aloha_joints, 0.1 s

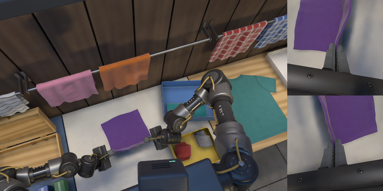R joints 73 27 -125 129 -33 -54 71, 346 -101 149, 29 34 -89, 95 2 31, 3. L joints 55 43 -107 128 -21 -45 39, 345 108 148, 27 -50 -82, -95 0 -32, 3. Torso joints 881. Camera 110 24 1284, 39 -14 -91, -33 -94 0
[0.969, 0.756, -1.875, 2.233, -0.360, -0.794, 0.681, 0.03, 1.275, 0.467, -2.180, 2.253, -0.582, -0.948, 1.237, 0.03, 0.881]

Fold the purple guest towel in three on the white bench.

[1.005, 0.696, -1.909, 2.216, -0.484, -0.790, 0.869, 0.01, 1.311, 0.349, -2.222, 2.224, -0.746, -0.887, 1.508, 0.00, 0.880]
